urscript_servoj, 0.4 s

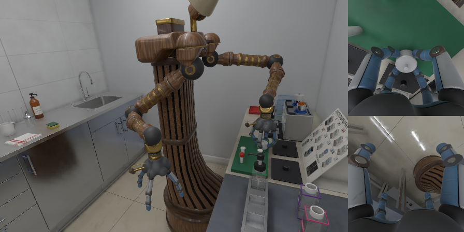R joints -6 -58 71 129 54 -97 -131, 3 -617 56, 0 0 -100, 0 100 0, 195, tips 0 -110 179, 109 0 179, 0 109 179, -109 0 179. L joints 14 85 -117 114 -107 67 -95, 466 -66 51, 0 0 -100, -94 33 0, 52, tips 0 36 178, 35 0 178, 0 -35 178, -36 0 178. Torso joints 365. Base. Camera 383 -1243 695, -37 86 -36, 93 36 -9
servoj([-0.1030, -1.0103, 1.2369, 2.2592, 0.9380, -1.6953, -2.2936]) # right
rq_move(0) # right
set_thumb([0.000, -0.110, 0.179]) # right
set_index([0.109, 0.000, 0.179]) # right
set_middle([0.000, 0.109, 0.179]) # right
set_ring([-0.109, 0.000, 0.179]) # right
servoj([0.2384, 1.4843, -2.0483, 1.9820, -1.8605, 1.1755, -1.6520]) # left
rq_move(188) # left
set_thumb([0.000, 0.036, 0.178]) # left
set_index([0.035, 0.000, 0.178]) # left
set_middle([0.000, -0.035, 0.178]) # left
set_ring([-0.036, 0.000, 0.178]) # left
set_torso([0.365])
set_base([0.000, 0.000, 0.0000])

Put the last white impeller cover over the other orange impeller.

servoj([-0.1014, -1.0092, 1.2327, 2.2569, 0.9344, -1.6919, -2.2951]) # right
servoj([0.2978, 1.5536, -1.9764, 2.0372, -1.7789, 1.2190, -1.6951]) # left
rq_move(207) # left
set_thumb([0.000, 0.024, 0.173]) # left
set_index([0.016, 0.000, 0.170]) # left
set_middle([0.000, -0.016, 0.169]) # left
set_ring([-0.018, 0.000, 0.170]) # left
set_torso([0.367])
set_base([0.000, 0.000, 0.0002])
